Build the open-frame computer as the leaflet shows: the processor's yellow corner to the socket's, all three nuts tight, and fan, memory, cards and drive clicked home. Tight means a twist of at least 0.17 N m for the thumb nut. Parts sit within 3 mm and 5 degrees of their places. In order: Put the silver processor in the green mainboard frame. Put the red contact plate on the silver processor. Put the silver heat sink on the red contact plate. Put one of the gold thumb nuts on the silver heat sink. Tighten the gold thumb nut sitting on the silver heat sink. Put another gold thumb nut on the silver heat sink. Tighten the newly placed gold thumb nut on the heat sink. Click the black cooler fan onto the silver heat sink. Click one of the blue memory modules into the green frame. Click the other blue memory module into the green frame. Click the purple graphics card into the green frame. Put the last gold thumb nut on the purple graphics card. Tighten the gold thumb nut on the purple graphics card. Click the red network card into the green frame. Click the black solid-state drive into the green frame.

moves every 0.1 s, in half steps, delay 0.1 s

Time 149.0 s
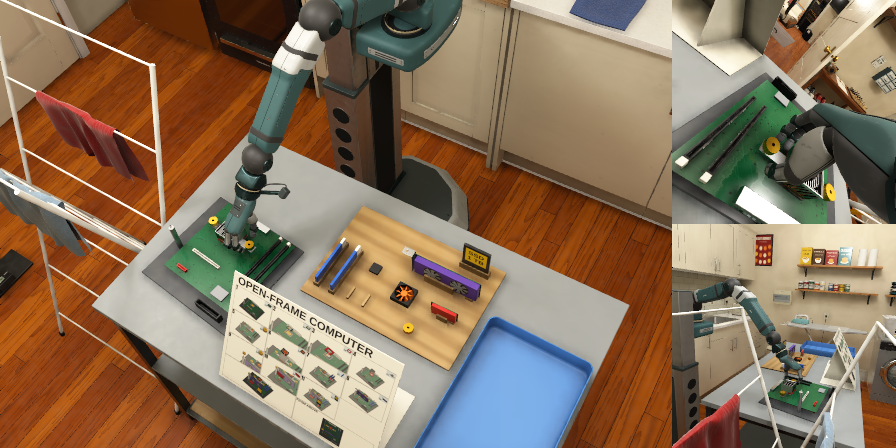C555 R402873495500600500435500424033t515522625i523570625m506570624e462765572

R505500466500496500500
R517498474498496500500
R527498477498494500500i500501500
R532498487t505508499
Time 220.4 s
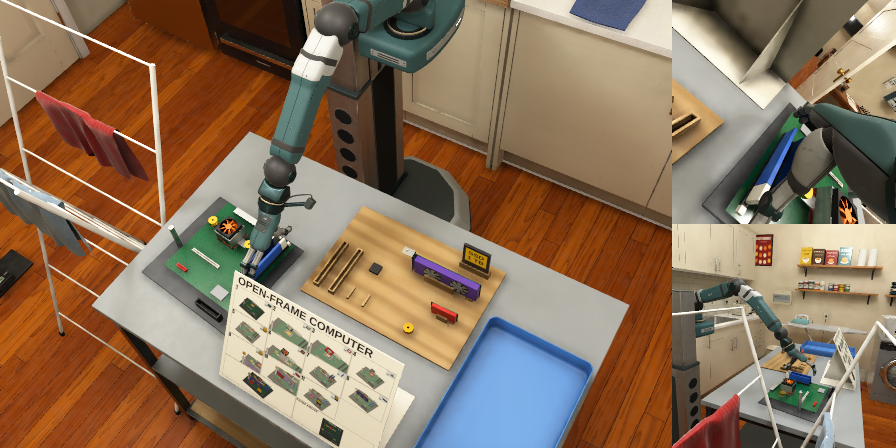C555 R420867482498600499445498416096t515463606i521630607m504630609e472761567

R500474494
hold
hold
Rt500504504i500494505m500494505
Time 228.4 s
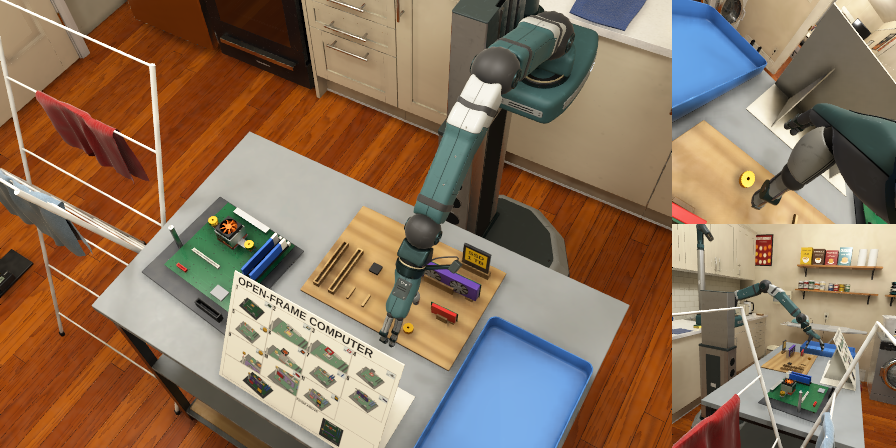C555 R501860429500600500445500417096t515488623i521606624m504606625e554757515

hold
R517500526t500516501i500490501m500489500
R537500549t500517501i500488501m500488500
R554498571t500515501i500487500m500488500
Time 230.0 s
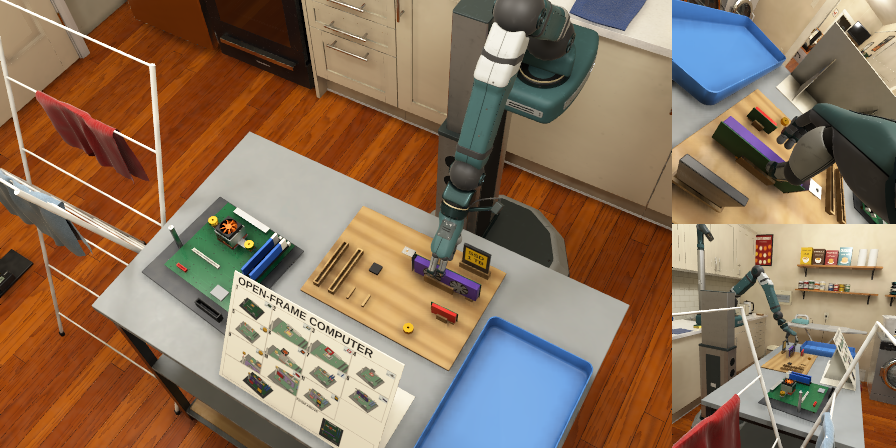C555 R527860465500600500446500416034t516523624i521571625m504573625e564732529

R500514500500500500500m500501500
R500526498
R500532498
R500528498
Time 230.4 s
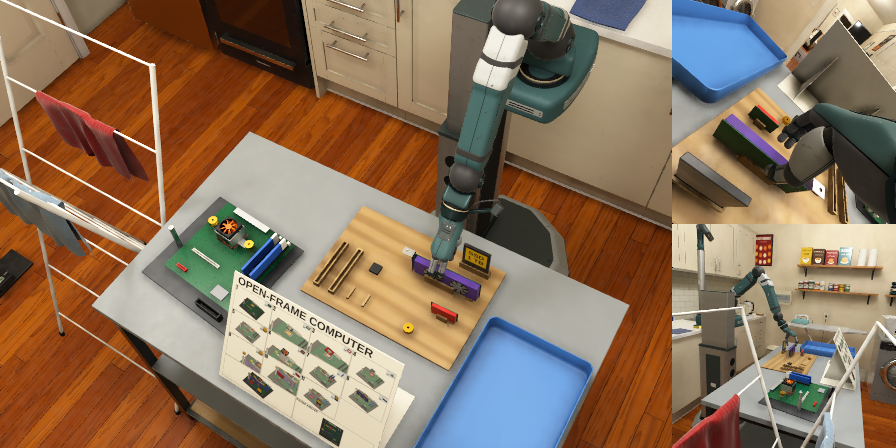C555 R527864465500600500446500416039t515520624i521574625m504574626e563735527

R500526500
R500522500
R500514500
hold
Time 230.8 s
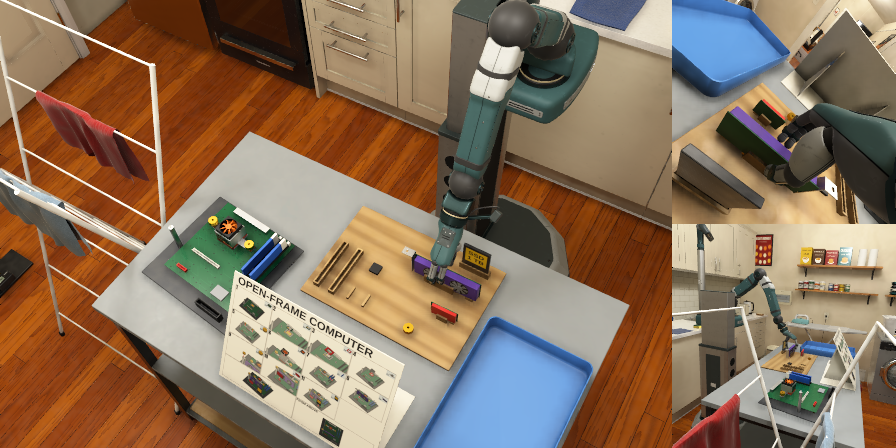C555 R527869465500600500446500416039t515520624i521574625m504575626e561738525

hold
R500500502t500504501i500496501m500494500
hold
Rt500505500i500495500m500494500
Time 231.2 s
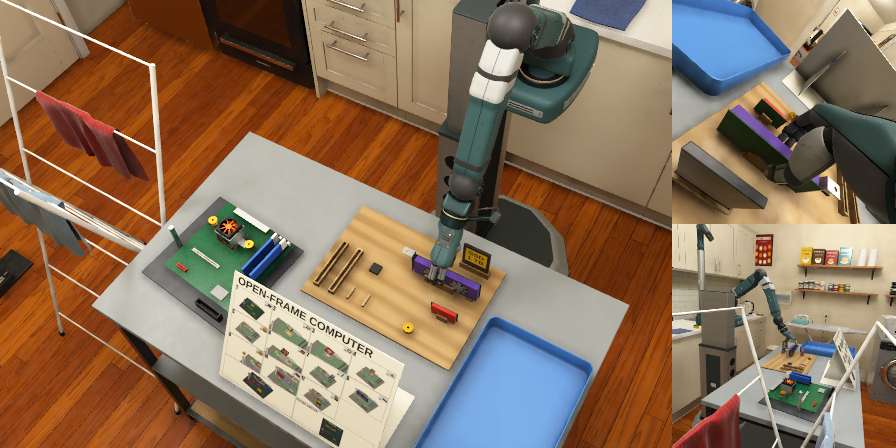C555 R527869465500600500446500416035t515521625i521572626m504571626e561738525

Rt500506500i500493500m500494500
Rt500505500i500494500m500494500
Rt500505500i500494500m500494500
Rt500505500i500493500m500499500
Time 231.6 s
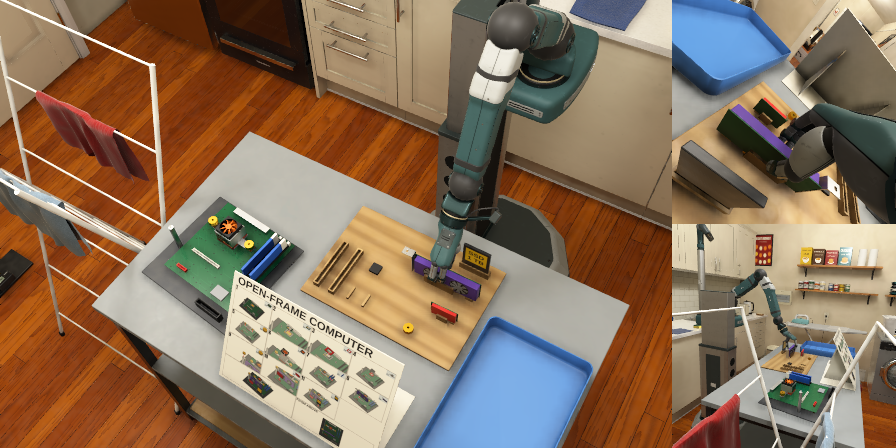C555 R527869465500600500446500416022t516528625i521565626m504565626e561738525

Rt500505499i500499499m500500499
Rt500505500i500500499
Rt500505500
hold
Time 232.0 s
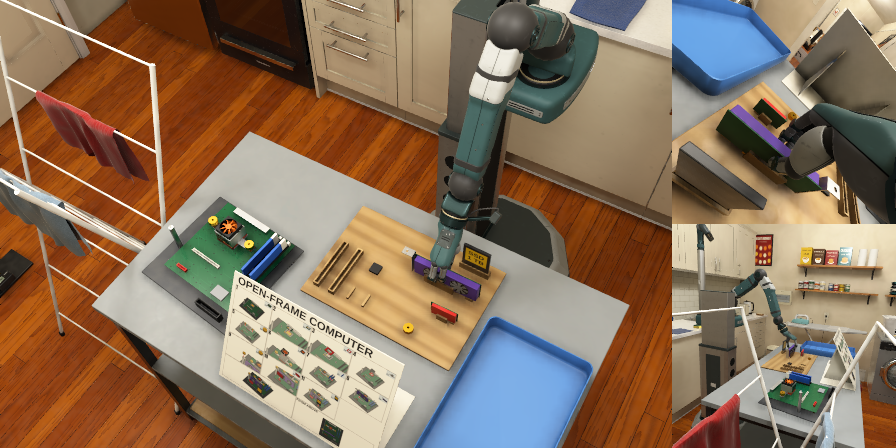C555 R527869465500600500446500416017t516533625i521565626m504565626e561738525

Rt500504498i500495499m500497499
Rt501513495i499488497m500494498
Rt502522491i499483494m500490496
Rt502523490i499483493
Ri499483494
Rt502523491
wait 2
R500484500
R500470500
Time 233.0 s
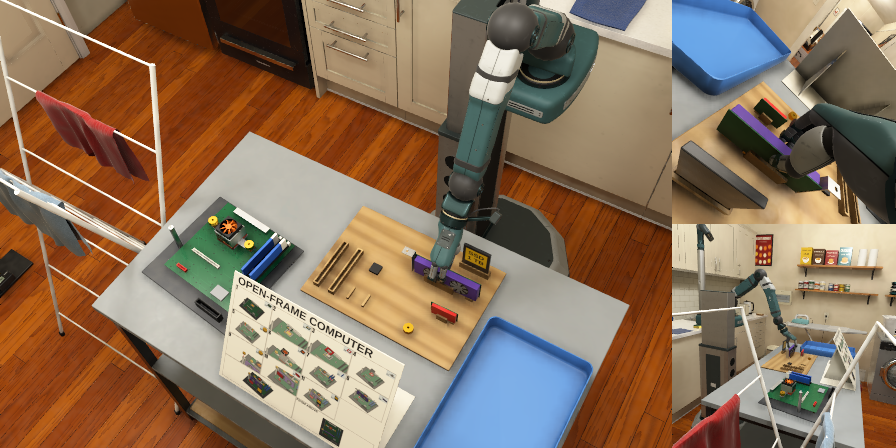C555 R527869465500600500446500416013t515535624i521563625m504564625e562738525

R500460500
R500460502
R500464500
R500468500498500500500
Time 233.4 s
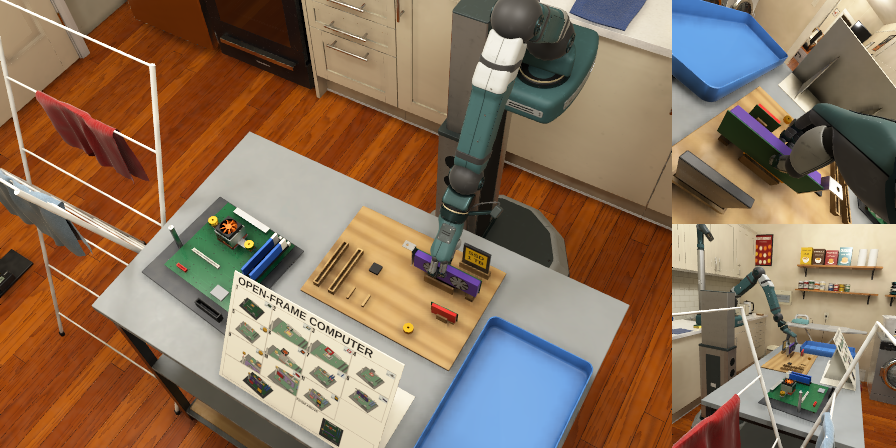C555 R527862465500600500446500416013t515535624i521563625m504564625e564733529

R502480500
hold
hold
R500500500500500500500
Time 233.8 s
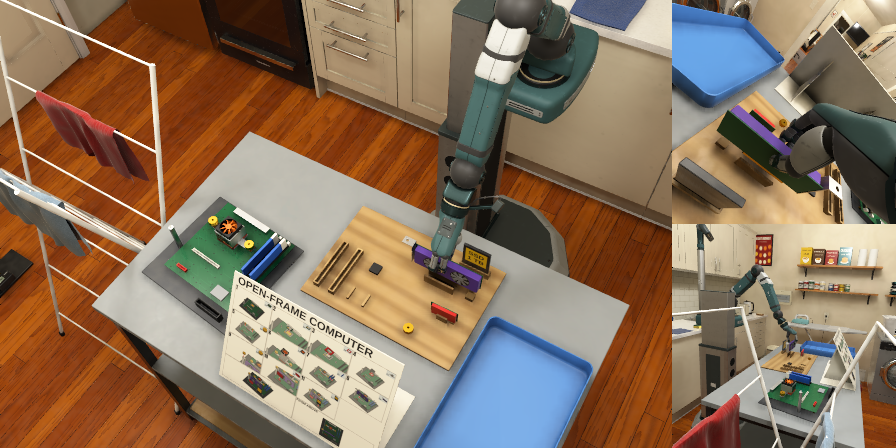C555 R527859465499600499446499416013t515535624i521563625m504564625e565731530

R498496502
R492488506498504498500
R484480508498510496500
R482476510498510496500
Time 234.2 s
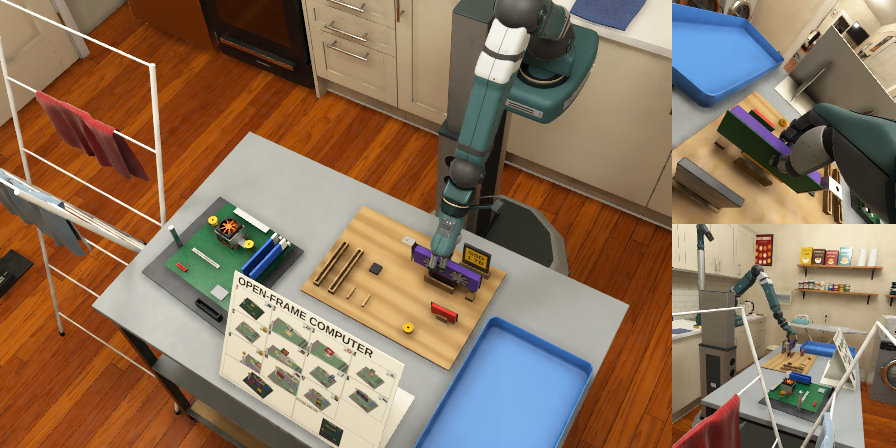C555 R526857466500600499444499417013t515535624i521563625m504564625e565730532

R484478510498508498500
R490486508
R494494504500502500500
R498498500
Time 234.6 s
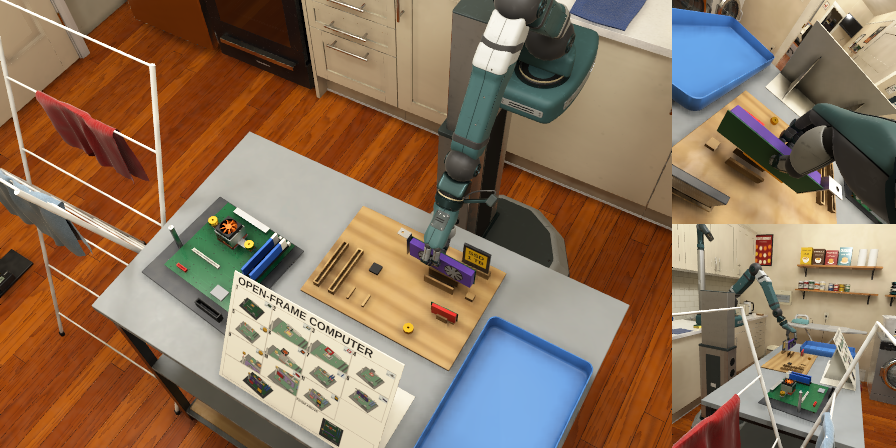C555 R524854467501600498440499420013t515535624i521563625m504564625e565728534

hold
hold
B496500500
B488500500
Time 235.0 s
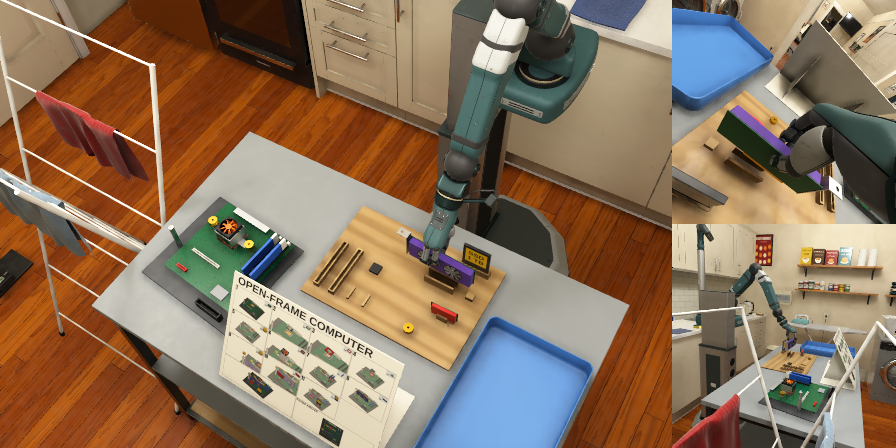C555 R524854467501600498440499420013t515535624i521563625m504564625e565728534

B479500500
B470500500
B462500500
B454500500
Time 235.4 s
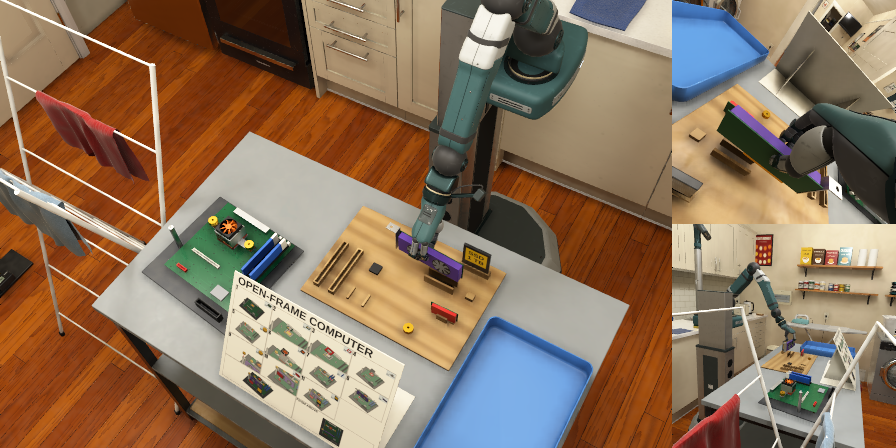C555 R514854473501600498440499420013t515535624i521563625m504564625e555728540

B447500500
B441500499
B436500499
B432500500
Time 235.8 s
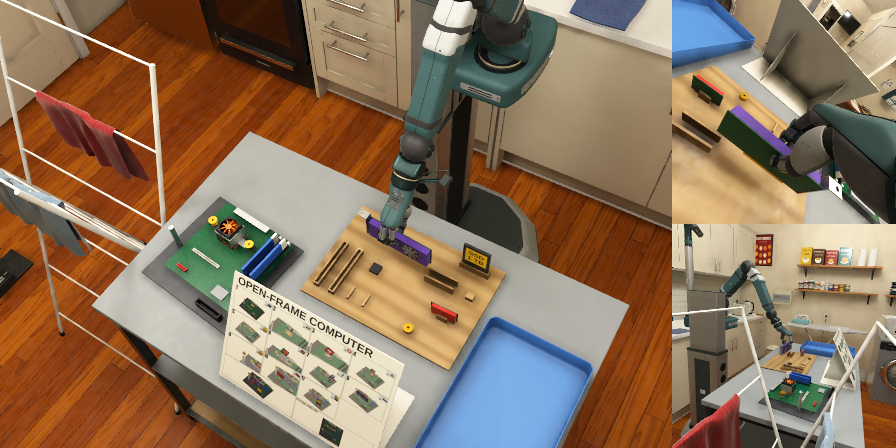C555 R492854488501600498440499420013t515535624i521563625m504564625e536728553

B428500500
B426500500
B424500499
B424500500
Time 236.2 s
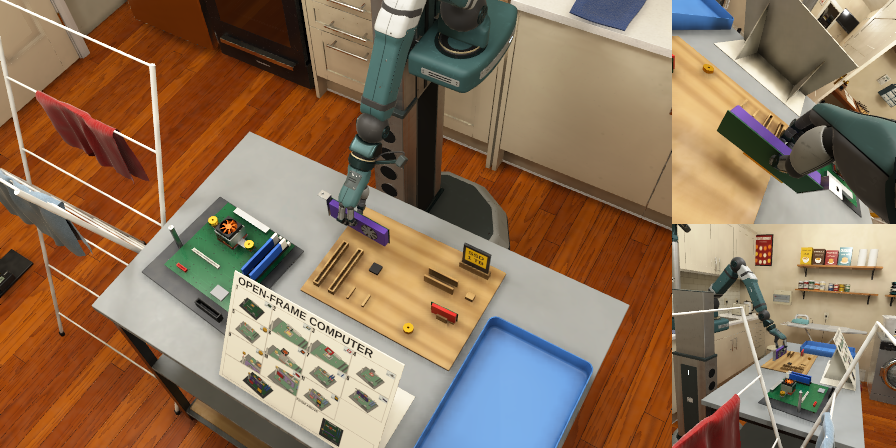C555 R466854505502600498440499420013t515535624i521563625m504564625e511728569

B426500500
B428500500
B431500500
B435500500
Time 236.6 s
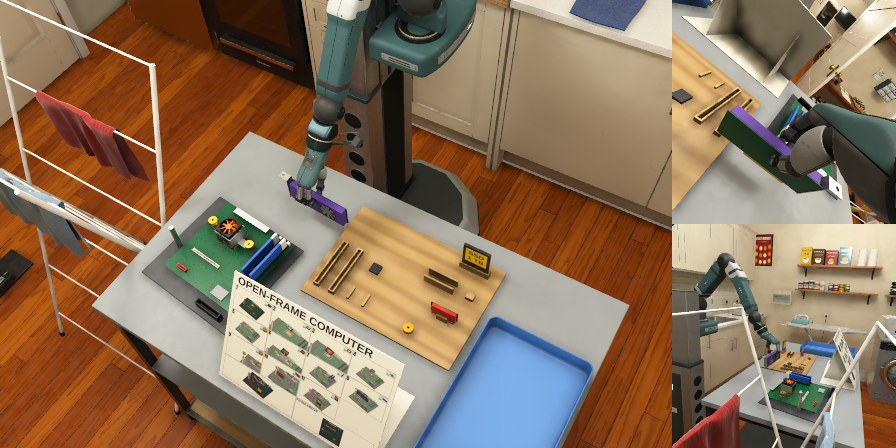C555 R444854519502600498440499420013t515535624i521563625m504564625e486728586

B440500500
B445500499
B453500499
B460500500
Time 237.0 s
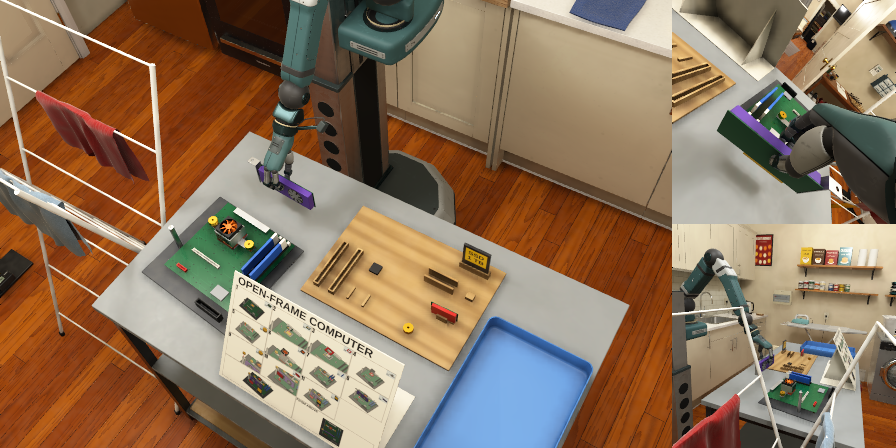C555 R425854532502600498440499420013t515535624i521563625m504564625e467728598

B468500500
B477500500
B486500500
hold
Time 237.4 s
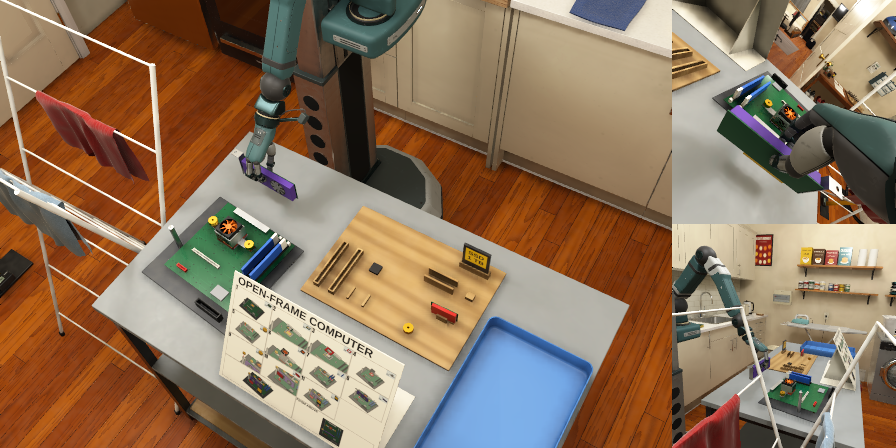C555 R416854538502600498440499420013t515535624i521563625m504564625e458728604

hold
hold
hold
hold
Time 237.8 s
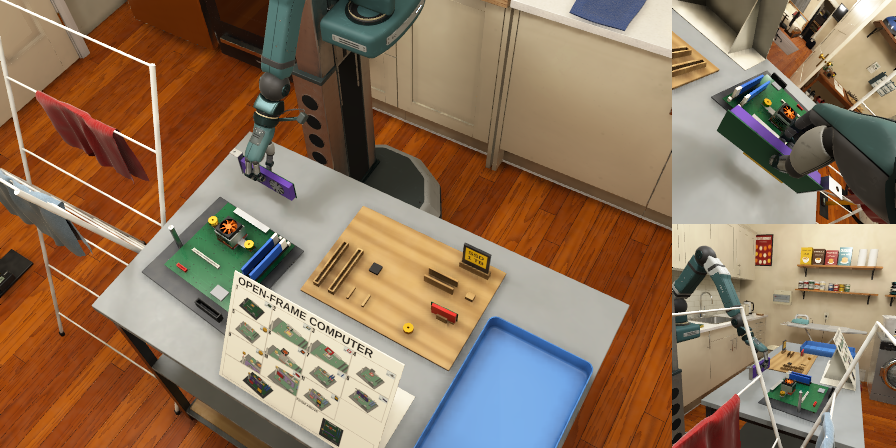C555 R417854538502600498440499420013t515535624i521563625m504564625e458728604

R483486476
R465472451
R448462431
R440460424500502500500
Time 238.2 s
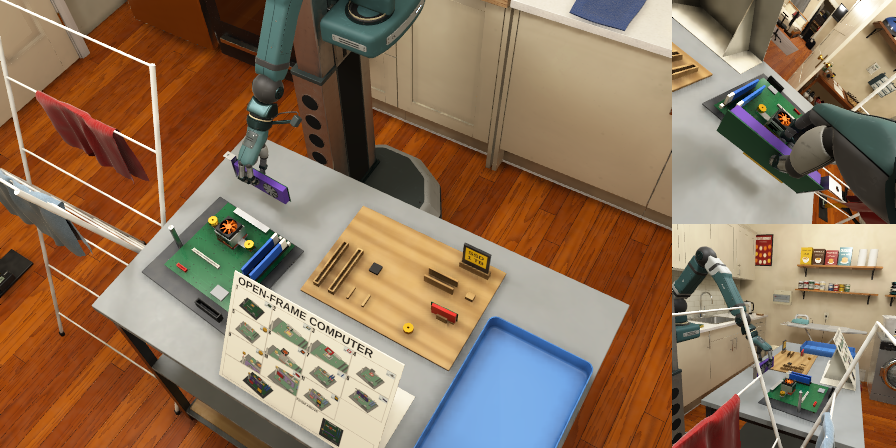C555 R410850529502600498440499420013t515535624i521563625m504564625e457730603

R438460420
R436466418
R434488416
R434510416498502500500
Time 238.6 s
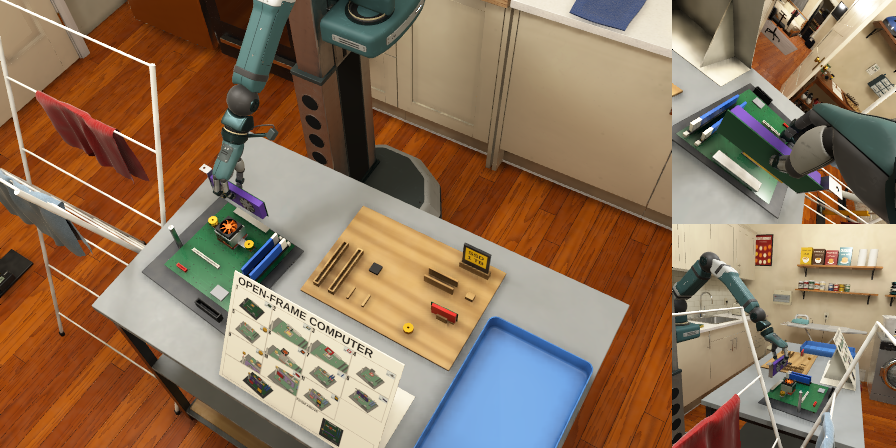C555 R397844513502600498439500421013t515535624i521563625m504564625e452739596

R436534418
R438548424
R440556428
R442554431
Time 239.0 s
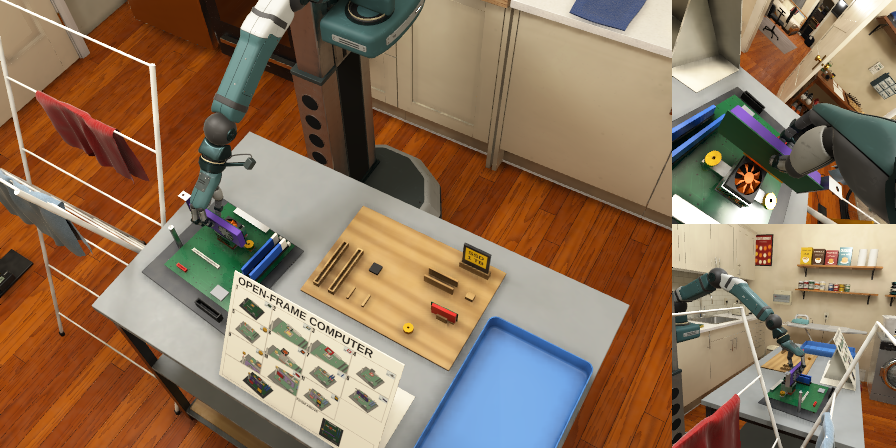C555 R384852497502600498439500421013t515535624i521563625m504564625e444759586

R450546441498502502500
R463536457
R479520477
hold
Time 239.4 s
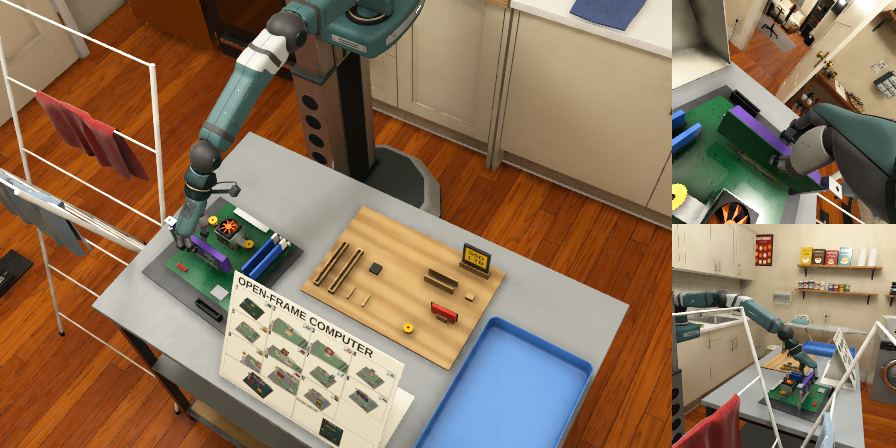C555 R376860487502600498438500422013t515535624i521563625m504564625e440781582

R500498498
hold
hold
R500506500
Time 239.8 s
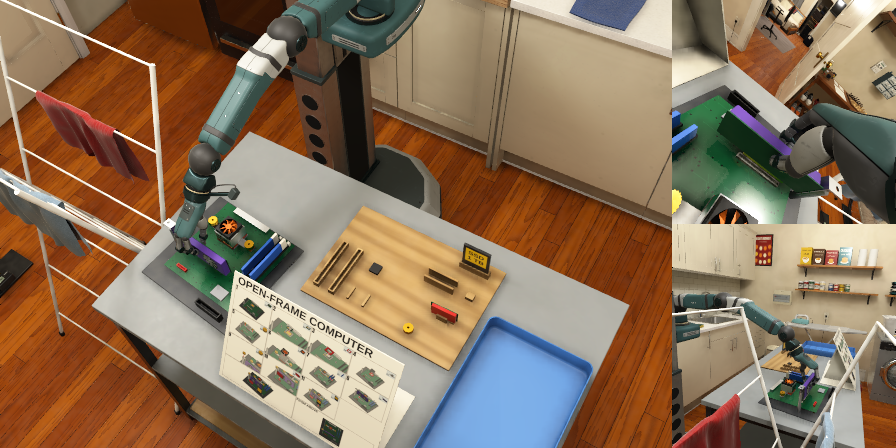C555 R377860487502600497438499422013t515535624i521563625m504564625e440781581

R502514498498500500500
R502520498t502523490i500483493m501493498
R500518500
R500510502
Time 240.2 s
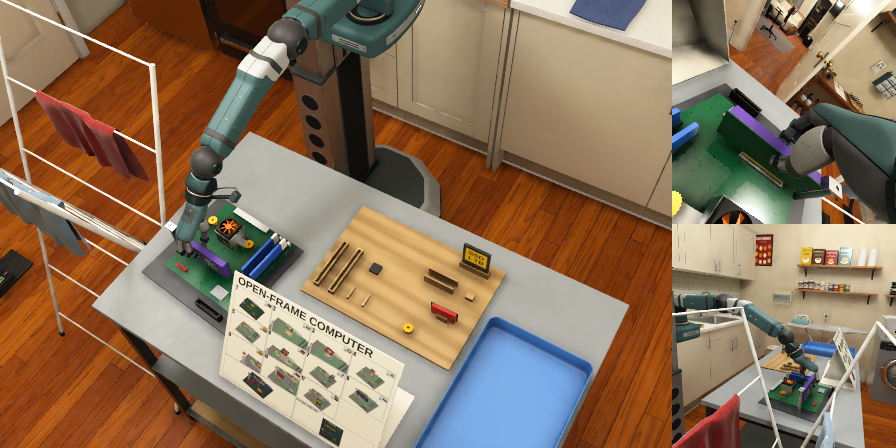C555 R377864487502600497438498422013t515535624i522563625m504564625e440783581

hold
hold
hold
hold
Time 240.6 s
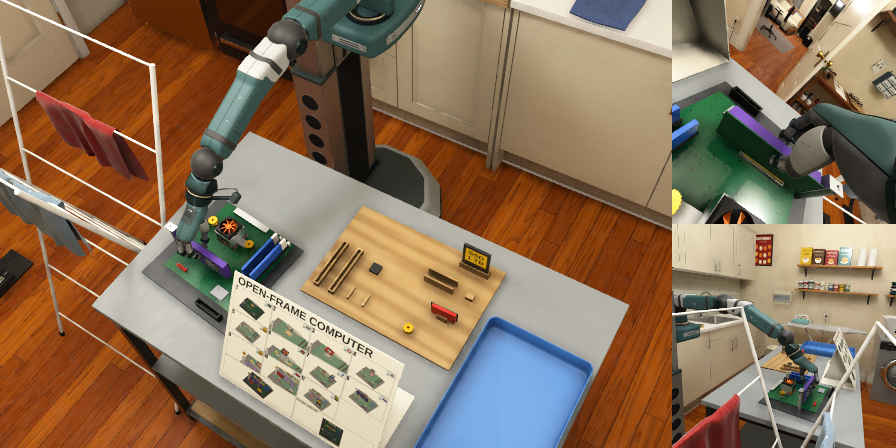C555 R376864487502600497438498422013t516535624i522563625m505564625e440784581

R502504500
R502504500
R502504500
hold
